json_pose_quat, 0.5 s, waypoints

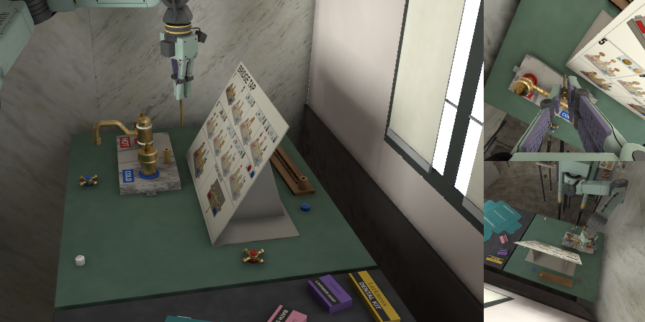R 684 213 953, 1 1 -100, 54 -84 0, 9. Base. Camera 504 -1125 1456, 22 86 -46, 97 -24 2
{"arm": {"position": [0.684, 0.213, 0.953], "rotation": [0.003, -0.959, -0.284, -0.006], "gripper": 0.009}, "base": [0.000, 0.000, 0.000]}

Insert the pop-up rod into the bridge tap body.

{"arm": {"position": [0.636, 0.149, 0.935], "rotation": [0.001, -0.958, -0.288, -0.001], "gripper": 0.006}}
